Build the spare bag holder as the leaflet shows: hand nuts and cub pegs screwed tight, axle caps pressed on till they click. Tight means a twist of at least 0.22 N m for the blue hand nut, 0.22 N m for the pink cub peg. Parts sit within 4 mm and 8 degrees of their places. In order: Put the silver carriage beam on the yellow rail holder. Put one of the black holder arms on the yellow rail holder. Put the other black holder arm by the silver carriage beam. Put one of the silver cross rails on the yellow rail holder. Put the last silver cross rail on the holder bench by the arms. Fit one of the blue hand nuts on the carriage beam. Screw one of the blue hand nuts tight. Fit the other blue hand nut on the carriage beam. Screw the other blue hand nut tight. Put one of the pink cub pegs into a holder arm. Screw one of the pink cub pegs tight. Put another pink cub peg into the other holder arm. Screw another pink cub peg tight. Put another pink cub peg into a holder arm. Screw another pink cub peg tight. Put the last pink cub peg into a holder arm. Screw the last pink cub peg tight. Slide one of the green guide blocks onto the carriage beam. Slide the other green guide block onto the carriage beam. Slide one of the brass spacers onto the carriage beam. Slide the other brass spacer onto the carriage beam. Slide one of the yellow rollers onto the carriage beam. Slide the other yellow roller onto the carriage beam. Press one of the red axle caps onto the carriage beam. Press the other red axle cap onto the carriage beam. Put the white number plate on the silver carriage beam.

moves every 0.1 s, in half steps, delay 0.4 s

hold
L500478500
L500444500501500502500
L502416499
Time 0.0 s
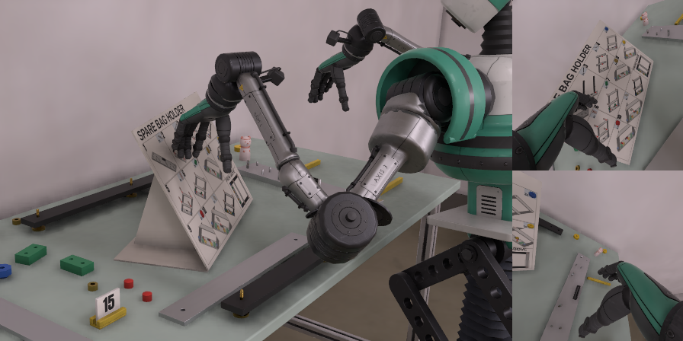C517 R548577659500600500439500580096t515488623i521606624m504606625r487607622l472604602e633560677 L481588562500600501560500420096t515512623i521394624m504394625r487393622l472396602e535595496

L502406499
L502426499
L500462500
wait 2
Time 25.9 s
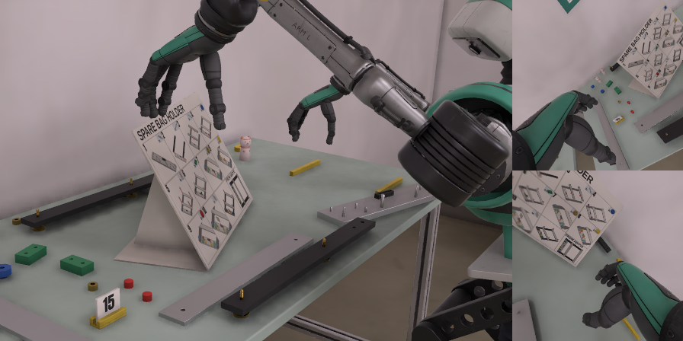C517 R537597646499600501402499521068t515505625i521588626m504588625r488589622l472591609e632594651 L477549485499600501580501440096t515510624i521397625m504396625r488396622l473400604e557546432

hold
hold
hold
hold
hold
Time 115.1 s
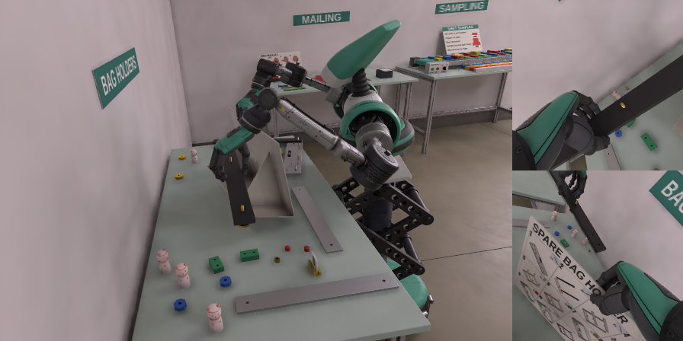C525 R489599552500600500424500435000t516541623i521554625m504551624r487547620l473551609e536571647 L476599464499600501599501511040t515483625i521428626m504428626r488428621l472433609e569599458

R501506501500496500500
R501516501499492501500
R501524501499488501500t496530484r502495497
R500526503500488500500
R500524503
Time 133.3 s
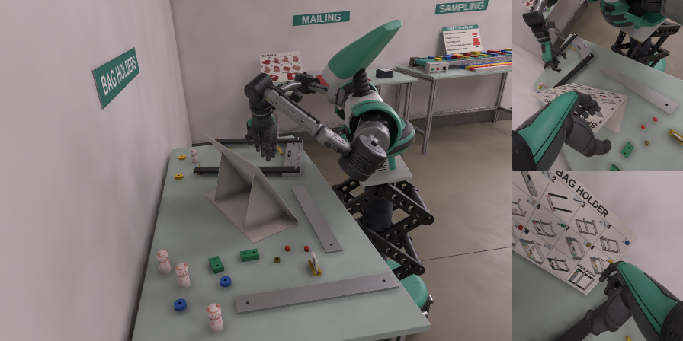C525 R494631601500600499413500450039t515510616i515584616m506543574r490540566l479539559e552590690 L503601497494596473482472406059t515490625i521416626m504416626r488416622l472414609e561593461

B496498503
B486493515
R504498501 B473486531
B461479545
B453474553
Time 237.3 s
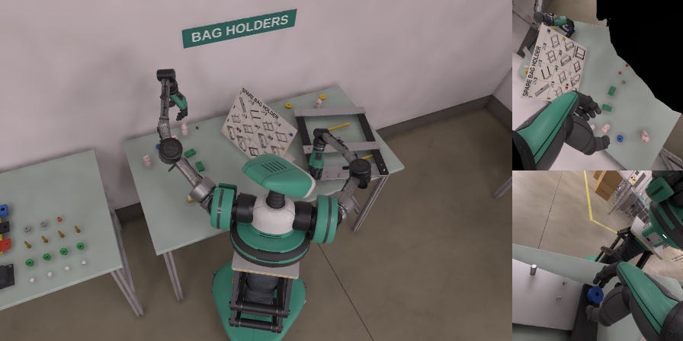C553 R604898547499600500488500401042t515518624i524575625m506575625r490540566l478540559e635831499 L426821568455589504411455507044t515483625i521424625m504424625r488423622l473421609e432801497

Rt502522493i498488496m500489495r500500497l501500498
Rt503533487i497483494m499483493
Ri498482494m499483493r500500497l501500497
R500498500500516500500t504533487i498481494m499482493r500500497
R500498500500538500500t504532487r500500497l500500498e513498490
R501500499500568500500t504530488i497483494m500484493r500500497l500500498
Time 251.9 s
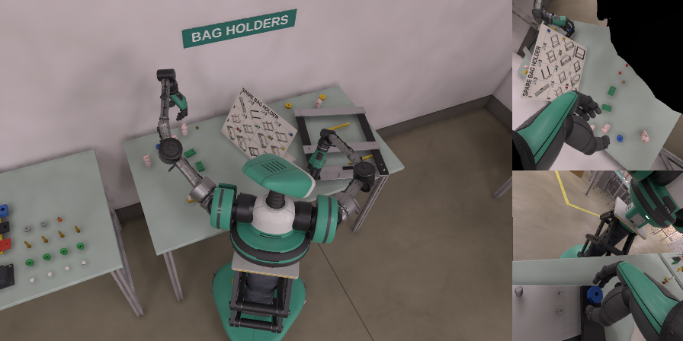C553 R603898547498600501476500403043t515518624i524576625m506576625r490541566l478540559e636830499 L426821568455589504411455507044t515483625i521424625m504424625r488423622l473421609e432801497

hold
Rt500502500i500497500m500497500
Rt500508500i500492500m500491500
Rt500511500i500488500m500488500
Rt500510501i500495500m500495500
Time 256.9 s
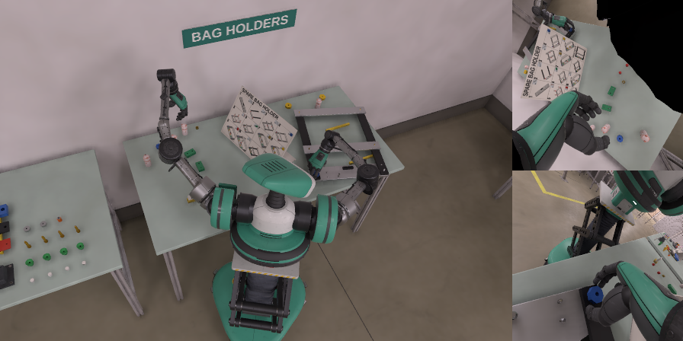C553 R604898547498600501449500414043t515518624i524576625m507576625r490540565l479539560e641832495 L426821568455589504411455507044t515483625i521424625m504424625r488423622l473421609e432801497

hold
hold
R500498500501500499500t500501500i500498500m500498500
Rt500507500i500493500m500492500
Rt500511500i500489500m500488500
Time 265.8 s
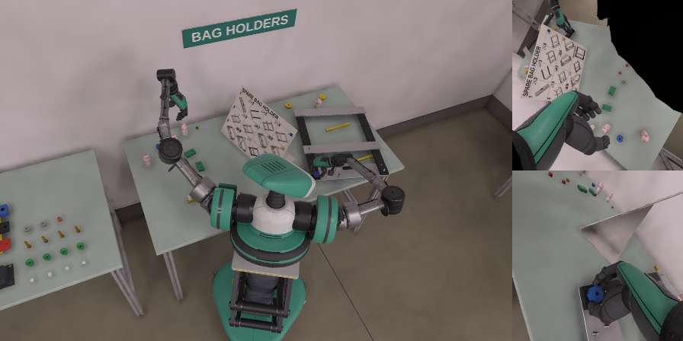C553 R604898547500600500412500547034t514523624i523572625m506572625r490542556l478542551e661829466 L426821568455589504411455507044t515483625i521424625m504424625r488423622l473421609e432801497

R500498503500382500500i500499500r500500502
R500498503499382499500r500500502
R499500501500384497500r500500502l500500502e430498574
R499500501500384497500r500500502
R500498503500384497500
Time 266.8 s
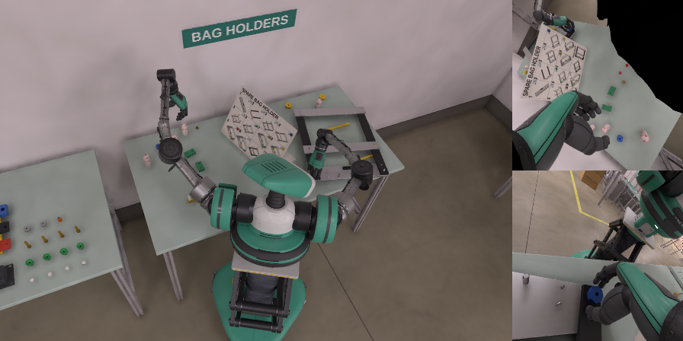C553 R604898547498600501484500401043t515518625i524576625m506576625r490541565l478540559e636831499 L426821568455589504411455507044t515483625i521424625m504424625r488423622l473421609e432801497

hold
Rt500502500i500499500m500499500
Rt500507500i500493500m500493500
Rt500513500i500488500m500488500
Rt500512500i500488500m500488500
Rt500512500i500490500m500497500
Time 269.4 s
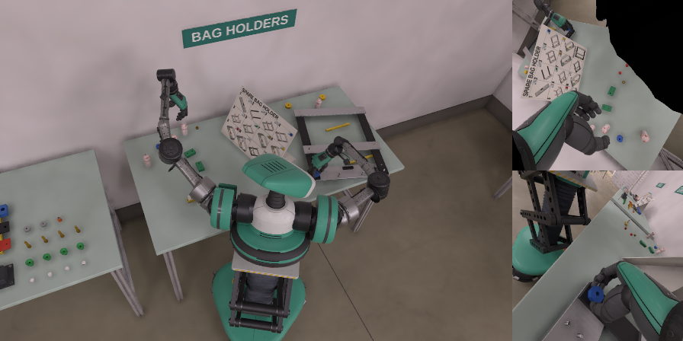C553 R604898547500600500404500473024t510528624i525566625m506568626r490542557l478542551e654831480 L426820568455589504411455507044t515483625i521424625m504424625r488423622l473421609e432801497

R500498500501512499500
R501498501500506500500t515529489m500484493
hold
hold
Rt516529488i497486495
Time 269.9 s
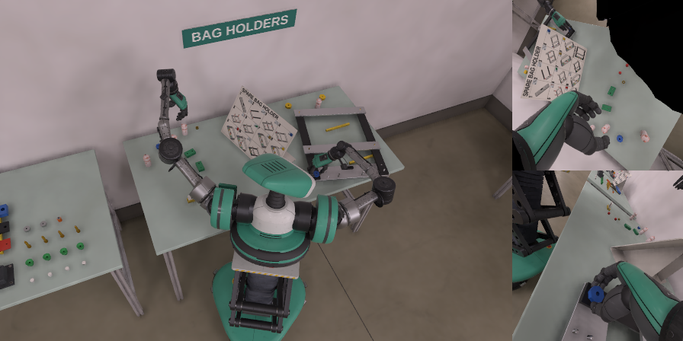C553 R604898547500600500400500494024t509528624i524566625m506568626r490543556l478542551e656831476 L426821568455589504411455507044t515483625i521424625m504424625r488423622l473421609e432801497

R500498500 Lt500501500i500497501m500499501
Lt500509501i501489502m500493501r500509497l500503500
Lt500519500i501482501m501483501r501527483l503519495
Lt500525498i502477498m502476500r502534463l506535479
Rt506527490i497486495m498483493 Lt500520497i502484498m502478499r502524452l506534459
Li501489498r501509468l503518458
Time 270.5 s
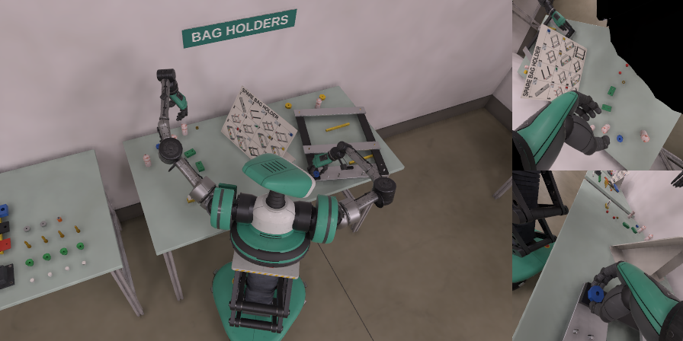C553 R604898547500600500400500496024t513528624i525566625m507568625r490543556l478542551e656831476 L426821568455589504411455507050t515485625i521419627m504422626r488425621l473422609e432801497

hold
Rt505526490 Lr500500498l500500491
Lr500500498
Lr500500498l500500499
Lr500500498
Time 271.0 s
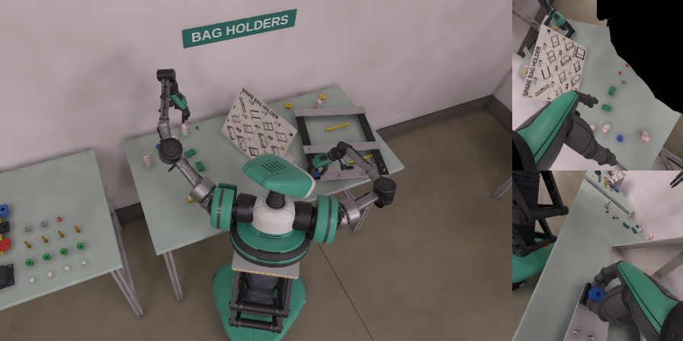C553 R604898546500600500400500496022t519530624i524565625m505568625r490543556l478542551e656831475 L426820568455589504411455507096t515511623i524395625m506395625r490460571l479462565e432801497

Rt503521493i498489497m501487495 Lt500492502i500502501m500502500r500500497
Rt501508498i499496499m500495498 Lt500486502i500508501m500508500
Rt500499500i500501500m499500500 Lt500483501i500511500m500512500
R500496503i500501500m499501500 L500498500t500488500i501510500m500512500
R500494503t501499500i500501500m500501500 Lt500489500i501509500m500512500
R500488500t500499500i500502500m500502500 L497504503500492494500i500511500m500512500
R501476496t499494500i499505500m500505500r500500501l500500501e503486494 L492512506500482486500t500494500i500510500m500511500
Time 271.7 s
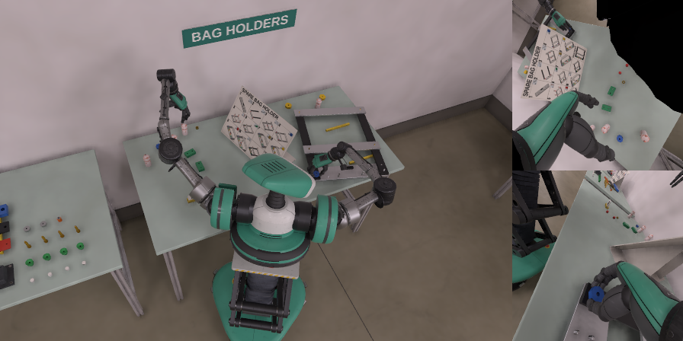C553 R604898547500600500400500496024t518528624i525566625m505569625r490543556l478542551e656831475 L426821568455589504411455507081t515499625i523404626m506402625r490460566l478461560e432801497

R508454494500498500500t498489500i499510500m500507500r500499504l500498504e504480490 L483526511503468475500t500493500i500498500m501500500
R520434494t497492500i499508500m501505500r500497505l500499503e507478484 L476536516504456467500t501482498i499502500m500504499r500499498l501499498
R541426490i500503500m501502500r500498506l501498505e511480474 L469546517507444462500t500499500i500504500m500503500r500499500l501500500
R562424486t498499500r500500504l500500503 L466552520511434460500t501494499i500508499m500508499r500500499l501500499
R576426483r500500504l500500503 L465554521515430465500t500509501i500502500m500501501r500500501l500500501
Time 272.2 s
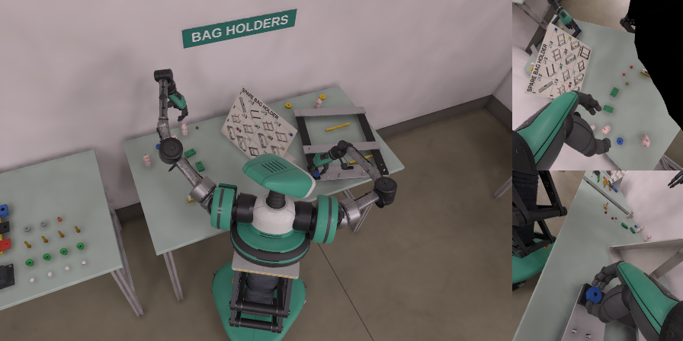C553 R604895547500600500400500497034t518524624i524571625m505573626r490543556l478542551e657830475 L426822569461592500408461500054t515487624i524418626m506418625r490460566l478461560e432802498

R583430481r500500502l500500502 L466556520517428472500m500499500
R586436481r500500502 L469556520515428482500i500499500
R589438481r500500502l501500501 L472556520511430491500e456546437
R589440481l501500501 L473556521506430497500e469536446
R590440483 L475556523503430500500
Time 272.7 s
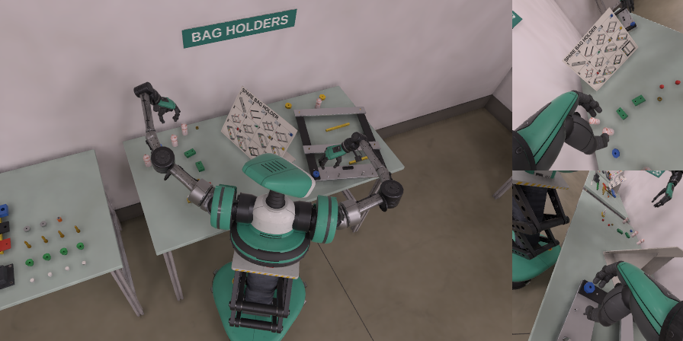C553 R618876544500600501400500496044t515517624i524576625m506577626r490540564l478540557e660826468 L419835574493600496415492448045t515481624i523421626m506422625r490460566l479461559e424811494

R589442481500500497500l500499501 L473558524501428501500
R589440481500500494500 L473560524501428501500
R589440481499500487500 L472558523501428501500
R586438481498500479500e492470509 L473558521501430501500
R583440481498500470500e492468509 L475558523501430501500
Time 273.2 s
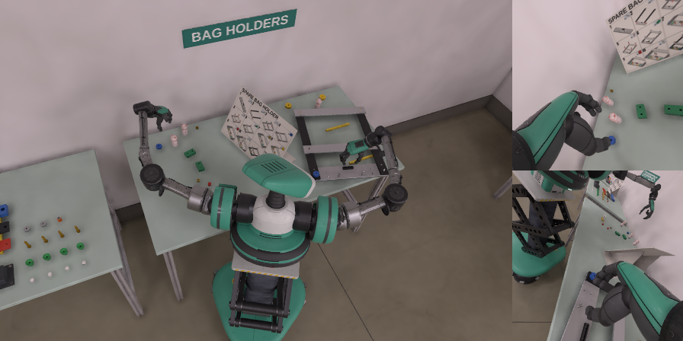C553 R640861539499600501400499496044t515517624i524576625m506577626r490540566l479540559e661823462 L412849579501600500461500408050t515486625i524421625m506420625r490460566l479461560e414822480

R583440481500500469500e490466510 L473558524500430503500
R585442483500500469500e487466510 L473558524500428503500
R583442484500500469500e484460513 L473560524500428503500
R568452486500500475500e486460511 L473562524500428503500
R547466490500500483500e486464506 L475568523500430503500e531496559
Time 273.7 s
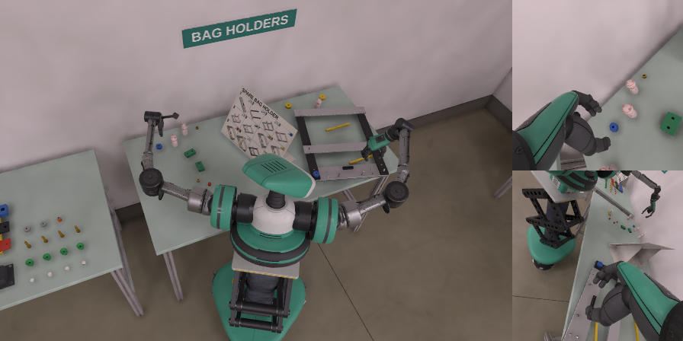C553 R663845535515599502401515496044t515517624i524576625m506577626r490540566l478539560e661818462 L405864585502600500523499403050t515486625i524421625m506420625r490460566l479461560e413827477

R525482494499500490500 L477572520500440503500
L485576516500452503500
L490562510501472501500
L497546503
L499528499
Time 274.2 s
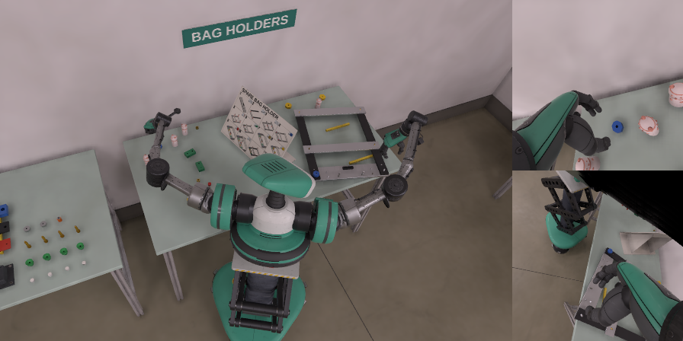C553 R681833531534594502406534497044t515517624i524576625m506577626r490540566l478539560e657808465 L397883591502600499579498438050t515486625i524421625m506420625r490460566l479461560e419825490

R499498499 L501516499
L500508500
hold
L500502500
hold
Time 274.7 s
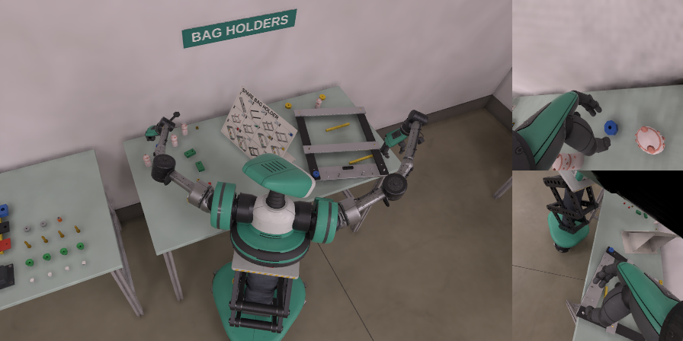C553 R681833531535594502406535496044t515517624i524576625m506577626r490540566l478539560e657808465 L396895593502600500586498449050t515486625i524421625m506420625r490460566l479461560e422828495

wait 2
L500500500500506500500
L500500500501514501500
L500500500501524501500
L499498501500528500500
L499500501500526500500
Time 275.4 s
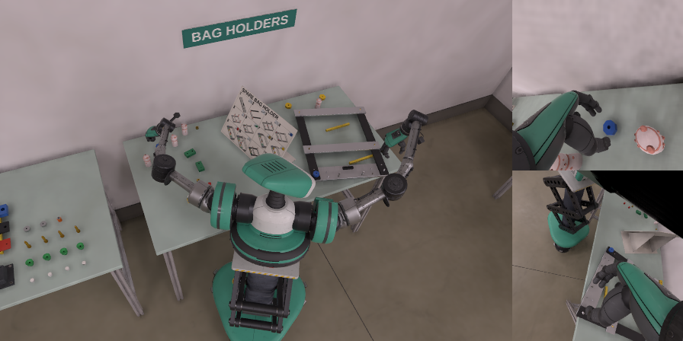C553 R681833531535594502406535496044t515517624i524576625m506577626r490540566l478539560e657808465 L396896593502600500586498448050t515486625i524421625m506420625r490460566l479461560e422828496

L499500499500522500500
L499500499500516500500
L500498500500510500500
L500500500
L500500500500502500500
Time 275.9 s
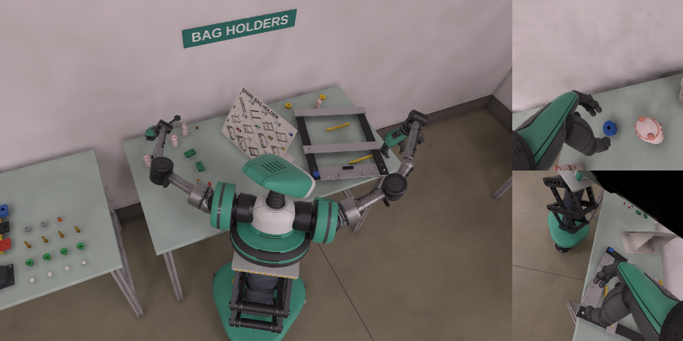C553 R681833531535594502406535496044t515517624i524576625m506577626r490540566l478539560e657808465 L396895593501600500575499433050t515486625i524421625m506420625r490460566l479461560e420829492

hold
hold
L500510500501510499500
L500524500501518499500
L499540499501516499500
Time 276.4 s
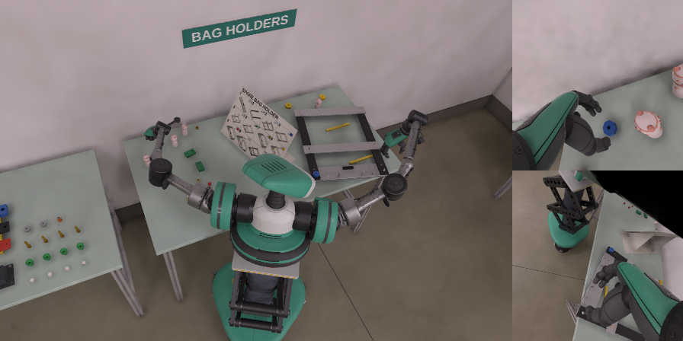C553 R681833531535594502406535496044t515517624i524576625m506577626r490540566l478539560e657808465 L396896593501600500569499427050t515486625i524421625m506420625r490460566l479461560e419829491

L500544500500510500500
L501536499500506500500
L500522500
L499512499
L500504500
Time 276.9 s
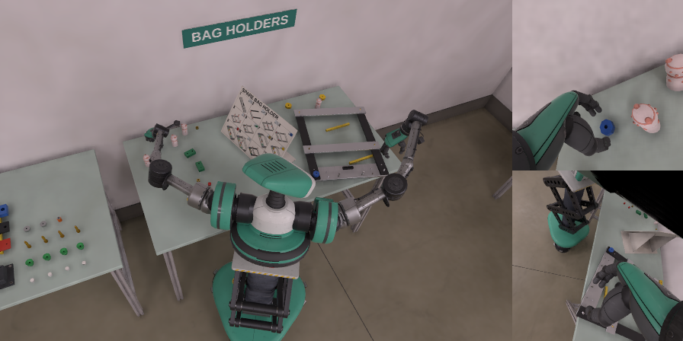C553 R681833531535594502406535496044t515517624i524576625m506577626r490540566l478539560e657808465 L396900593502600500562499422050t515486625i524421625m506420625r490460566l479461560e419831490

hold
hold
hold
Lt500496499i500503500m500502500
Lt500490499i500508500m500508500
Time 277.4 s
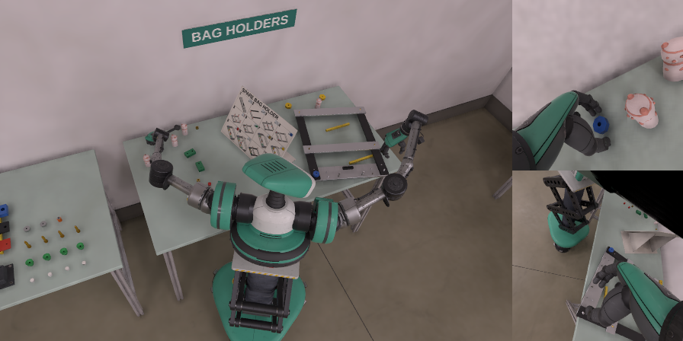C553 R681833531535594502406535496044t515517624i524576625m506577626r490540566l478539560e657808465 L396906593502600500560499420050t515486625i524421625m506420625r490460566l479461560e419832492

Lt500487500i500512500m500512500
Lt500489500i500512500m500512500
Lt500498500i500502500m500501500
Lt501486496i499507498m500505498r500500498l500500498
Lt503472490i498513496m500511495r500500497
Lt504465485i498519493m499516493r500500497l501500497
Lr500500497l501499497
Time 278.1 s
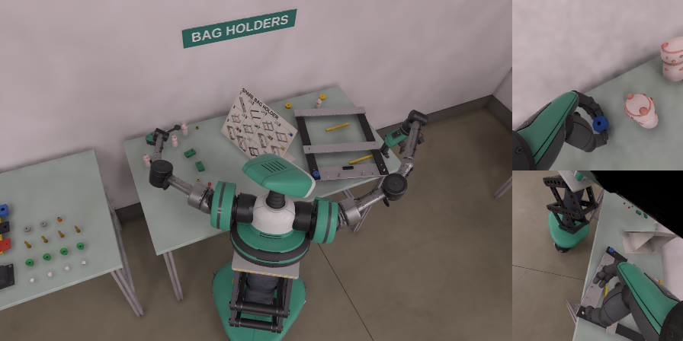C553 R681833531535594502406535496044t515517624i524576625m506577626r490540566l478539560e657808465 L396906593502600500560499420028t515475625i524432626m506432625r490460566l479461560e419832492

Lt504473490i498518494m500514495r500500497
Lt504477492i497517495m501510497r500500497l501499498
Lt504478492r500500497l500500498
Lt504479493i497515496m500509497l500500498
Lt504480494m500508497r500499497l500500498
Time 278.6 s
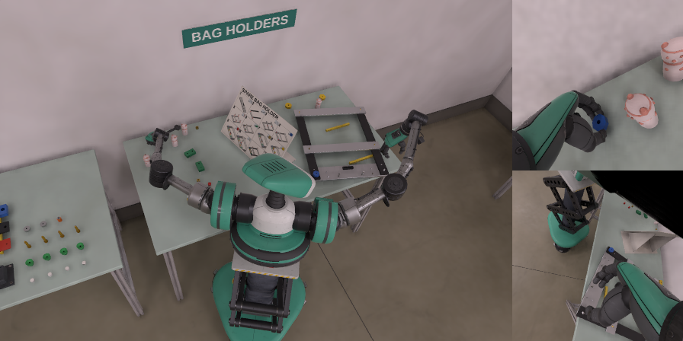C553 R681833531535594502406535496044t515517624i524576625m506577626r490540566l478539560e657808465 L396906593502600500560499420023t514470623i525431625m505434623r490460563l479461556e419832492

Lt503481494i497514496l500499498
Lt503482495m500507498r500499498
Lt503482495i497513497m500506499r500499498l500499499
hold
Lm500506498r499499499
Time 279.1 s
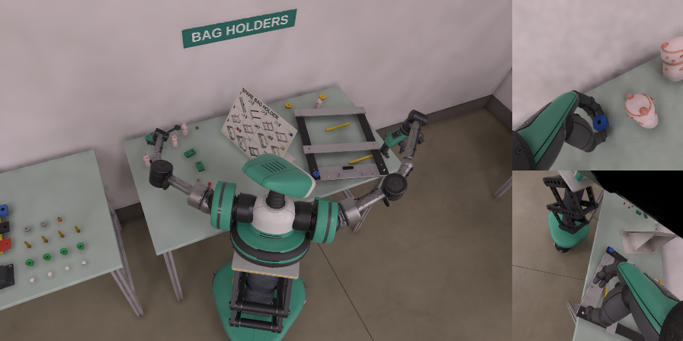C553 R681833531535594502406535496044t515517624i524576625m506577626r490540566l478539560e657808465 L396906593502600500560499420024t515472624i525432625m506434624r490459559l479460553e419832492

hold
Lt503483495i498512497r500499500
L501496501i498511497m500505498
L500490500t503484495e500492500
L500480500e499490496
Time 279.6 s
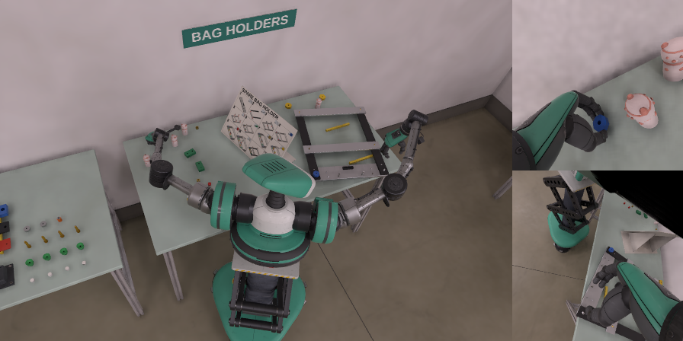C553 R681833531535594502406535496044t515517624i524576625m506577626r490540566l478539560e657808465 L396906593502600500560499420024t515472624i524432626m506434625r490458556l478458551e419832492

L501470499e496490493
L507460499t502482495i498513496e494490489
L520446497t502481494m500506498e491488483
L537432497500498500500e490488482
L557420494t503479494i497514496m500507498e490484482
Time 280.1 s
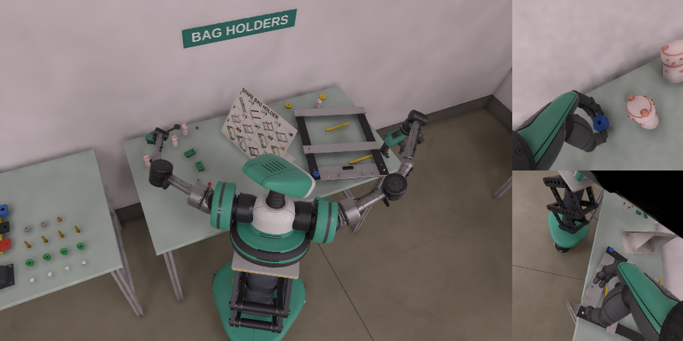C553 R681833531535594502406535496044t515517624i524576625m506577626r490540566l478539560e657808465 L396904593502600500560499420024t516473624i524432626m506434625r490457556l478458551e419831491

L569414493500496500500t504476492i497515495m500508497
L578412493t504473490i497517494m500510496
L579416491499496499500t504472490
L582416491497496500500t504473490
L583418493497496500500
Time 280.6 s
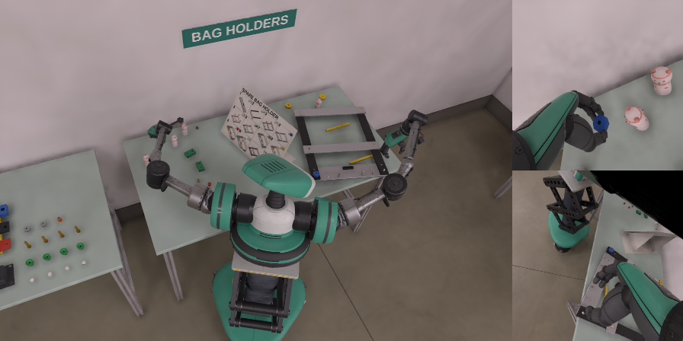C553 R681833531535594502406535496044t515517624i524576625m506577626r490540566l478539560e657808465 L403889592501600501561500420024t515472624i525432626m506434625r490457556l478458551e417828487

L585420491500496500500t504474491m500509497
L585420491499496499500e517466520
L585418491499496499500t503475491i497516495m500508497
L583418493497496500500t503476492
L583420493499496501500t503477492i497515495
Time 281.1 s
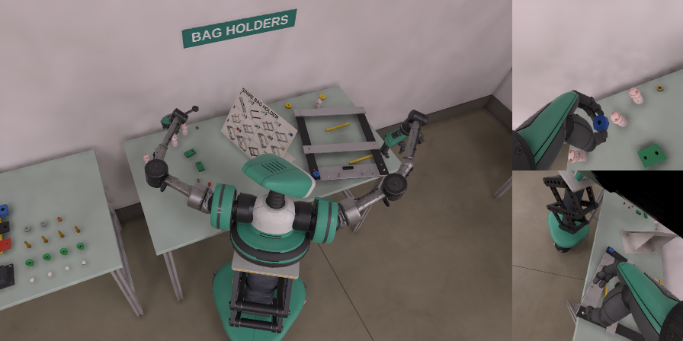C553 R681833531535594502406535496044t515517624i524576625m506577626r490540566l478539560e657808465 L423868590501600500563500423024t516472624i525432625m506435624r490457556l478458551e417824486

L583420493500496500500m500507497
L585420491499496499500
L572430493e535458527
L552448496500498500500e530462518
L530470496500498500500e518476510
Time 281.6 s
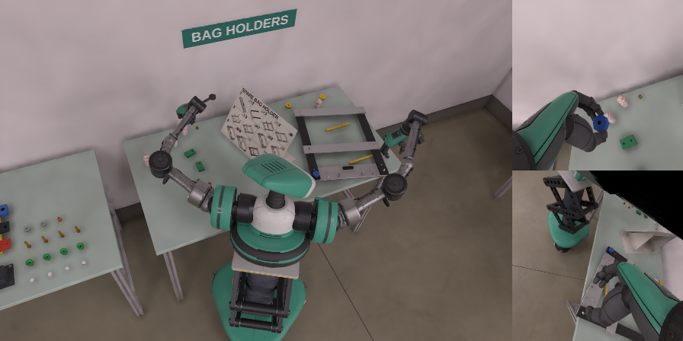C553 R681833531535594502406535496044t515517624i524576625m506577626r490540566l478539560e657808465 L444848588500600500566500425024t516472624i524432625m506435625r490457556l478458551e422815492

L511488497t503483495i498512497m500505499e509492506
Lm500504499
hold
Lt502484495m500505498
B500498499
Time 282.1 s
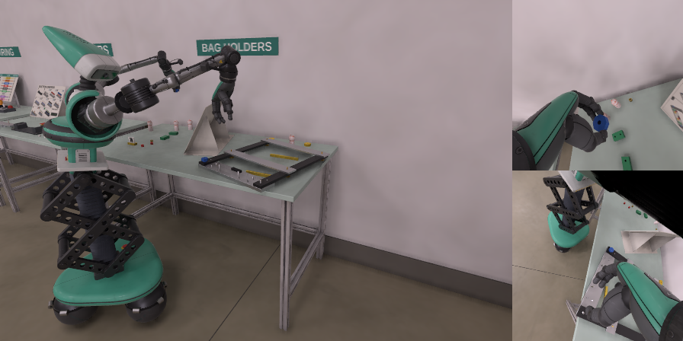C523 R470562522523594474438535570044t515517624i524576625m506577626r490540566l478539560e403537498 L372561727500600500486500401024t516472624i524432625m506434624r490457556l478458551e285535695

Lt502482495i497514496m500506498 B502493496
Lt502481494 B504486492
Lt502480494i498515496 B506478488
Lm500506498 B508471484
B510463480
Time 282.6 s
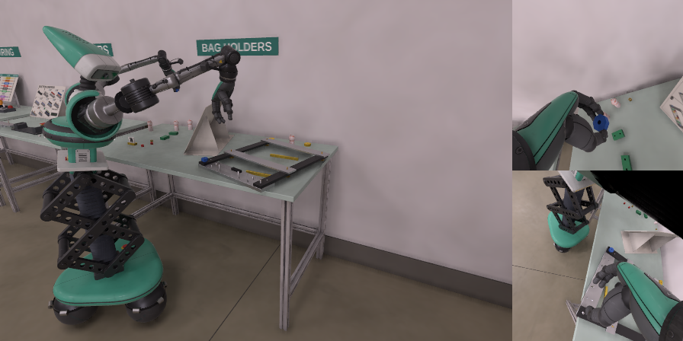C523 R470562522523594474438535570044t515517624i524576625m506577626r490540566l478539560e403537498 L372561727500600499486499401024t516472624i524432626m506434625r490457556l478458551e285535695

B512456476
B513450473
B515445470
B515439467
B516435465
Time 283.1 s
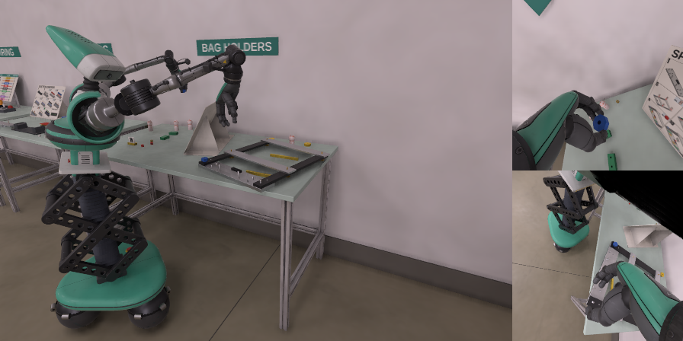C523 R476561505522594473441535573044t515517624i524576625m506577626r490540566l478539560e409537485 L388561715500600499482499402024t515472624i525432626m506434625r490457556l478458551e300535687

B517431463
B518429461
Lt503481495i497514496 B519427460
B519426460
B519425460
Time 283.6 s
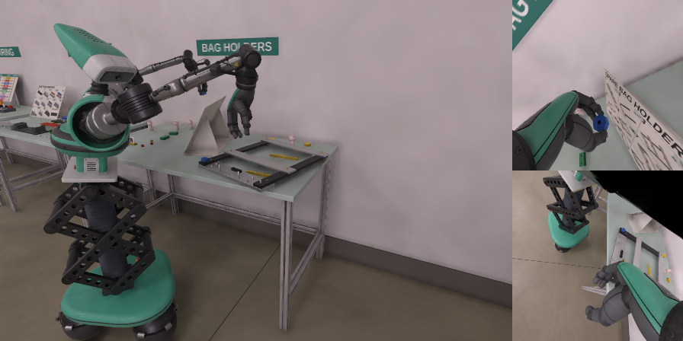C523 R489562465519594471449535579044t515517624i524576625m506577626r490540566l478539560e420537452 L424561684500600499471499404024t515472624i525432626m506434625r490457556l478458551e333535665

L499498498 B518426460
B518429461
Lt503482495i498513496m500505499 B517431463
B517434465
B516438467
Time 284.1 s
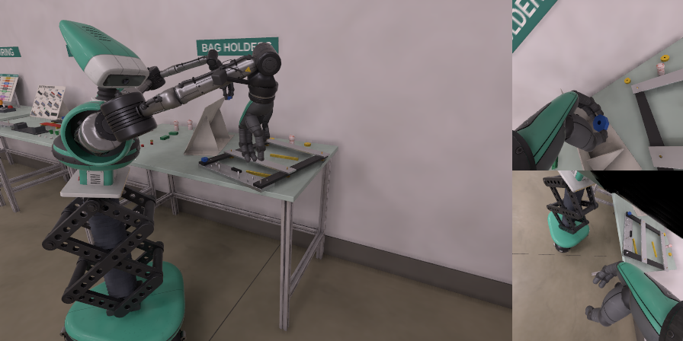C523 R500562406514594468462535586044t515517624i524576625m506577626r490540566l478539560e430537400 L469561632499600499457499410024t516472624i524432626m506434625r490457556l478458551e380535624

Lt502483495m501504498 B515444469
B513449472
Lt502484495 B512455475
Lt502483495 B510461479
B508469483
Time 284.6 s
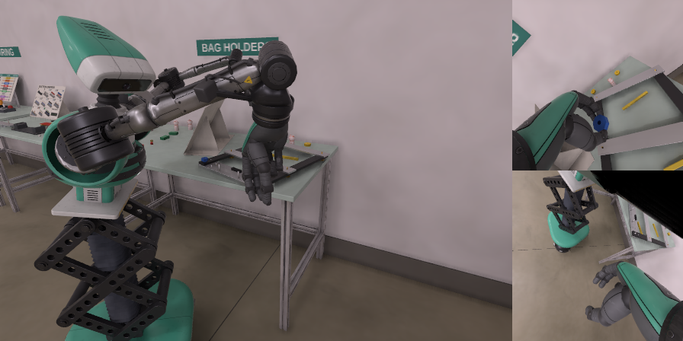C523 R502562357510594467473534590044t515517624i524576625m506577626r490540566l478539560e431537361 L500561585499600500446499416024t516472624i524432625m506434625r490457556l478458551e410535590

Lt503481494m500505498 B506476487
Li497514496 B505484491
R497494507499500498500 B503492496
R499496506
Li498514496
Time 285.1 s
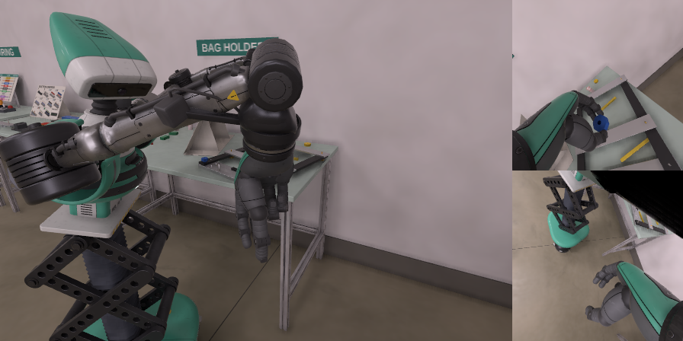C523 R500562329508594467480534592044t515517624i524576625m506577626r490540566l478539560e430537342 L514561556499600500440500420024t515473624i524432625m506434625r490457556l478458551e423535571

hold
hold
hold
hold
hold
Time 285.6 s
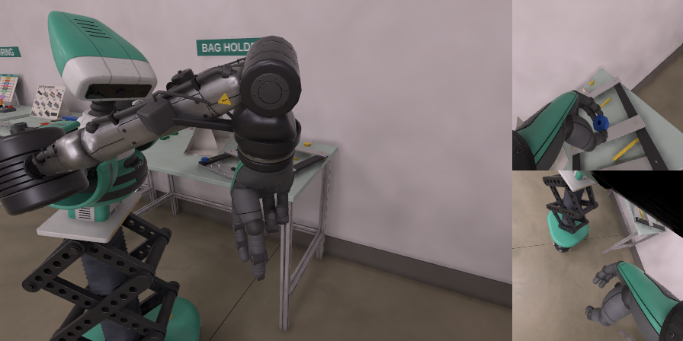C523 R499562324508594466482535592044t515517624i524576625m506577626r490540566l478539560e429537337 L517561551499600500438499421024t516472624i523432625m506434624r490457556l478458551e426535566

L494518492500498500500
L488538479
L480560465500496500500
L474574457500494500500t501481494m500505499
L472582454500492500500
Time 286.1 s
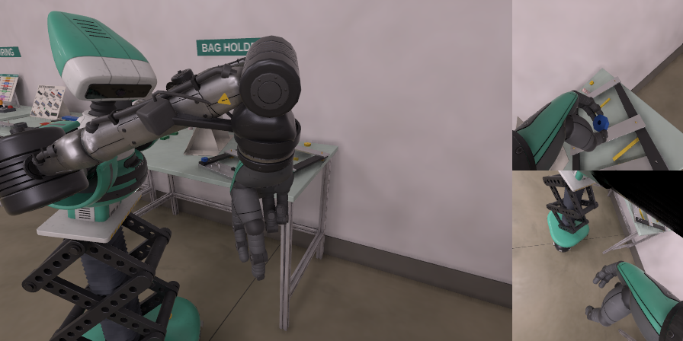C523 R499562324508594466482535592044t515517624i524576625m506577626r490540566l478539560e429537337 L517561551500600500439499421024t516472624i523432625m506434624r490457556l478458551e426535567

L472584454e502514503
L472582454498494501500t503481494
L472582454498494501500t503480494i498515496m500506498
L472584454500492503500t503482494i498514496
L473584456501494502500
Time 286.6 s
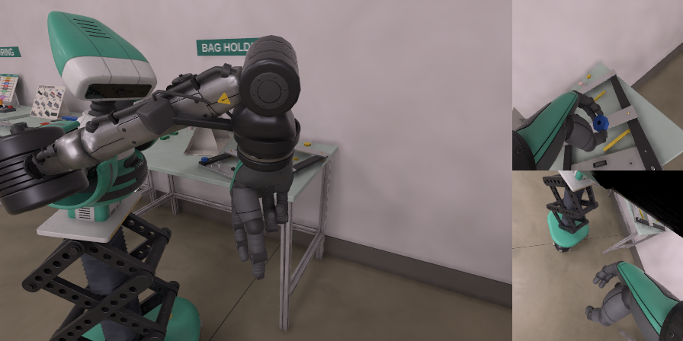C523 R499562324508594466482535592044t515517624i524576625m506577626r490540566l478539560e429537337 L511579541500600500443500418024t515472624i523432625m506434625r490457556l478458551e425540569

L474584457500494500500t503482495e522510489
L475586459500494500500
L480584465498494501500
L484578475
L491560487
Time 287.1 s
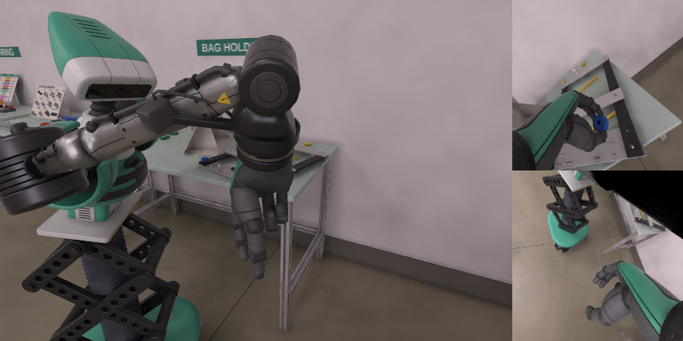C523 R499562324508594466482535592044t515517624i524576625m506577626r490540566l478539560e429537337 L505598531499600500447499415024t515472624i524432626m506434625r490457556l478458551e428544568

L496544495
L499528498
L500516500m501505499
L500508500
hold
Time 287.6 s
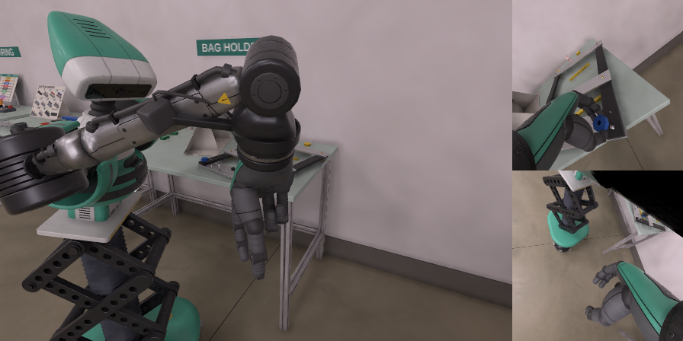C523 R499562324508594466482535592044t515517624i524576625m506577626r490540566l478539560e429537337 L500618523498600499450499413024t515472624i524432626m506434625r490457556l478458551e434548566

hold
Lt503483495i498513496m500505498
hold
L498500501t502484495m500504498
Lt502483495
